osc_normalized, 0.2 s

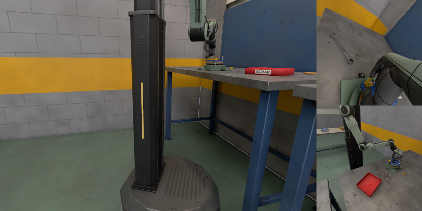R 183 607 943, 0 0 -100, 16 99 0, 17, tips 22 31 129, 23 82 130, 8 53 90, -13 49 79. Base. Camera 141 -896 942, -23 94 -26, 97 24 1

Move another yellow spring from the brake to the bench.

[0.000, 0.000, 0.000, 0.000, 0.000, 0.000, 0.83, 0.000, 0.025, 0.000, 0.006, -0.019, 0.000, 0.000, 0.000, 0.000, 0.000, 0.000, 0.000, 0.000, 0.000, 0.000]
